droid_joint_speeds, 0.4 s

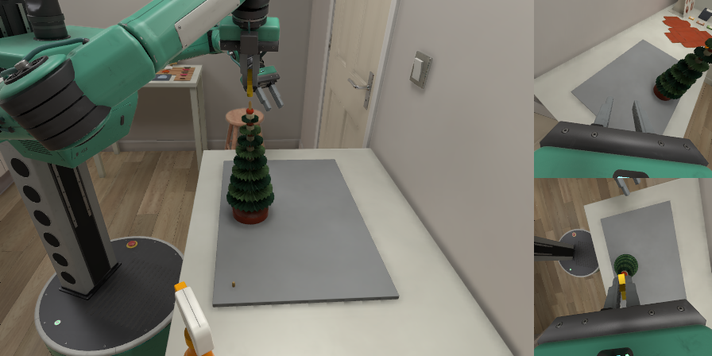R joints 106 18 -73 81 -67 102 -39, 573 -1 377, -9 24 -97, 94 33 0, 10. L joints 86 79 -78 130 -103 49 22, 546 271 218, 63 -44 -64, -57 -82 0, 36. Torso joints 544. Base. Camera 829 -668 591, -25 80 -55, 95 32 2

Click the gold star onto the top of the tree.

[-0.01, -0.03, 0.01, -0.02, -0.01, 0.02, -0.09, 0.94, 0.00, 0.00, 0.00, 0.00, 0.00, 0.00, 0.00, 0.67, 0.000, 0.000, 0.000, 0.000]
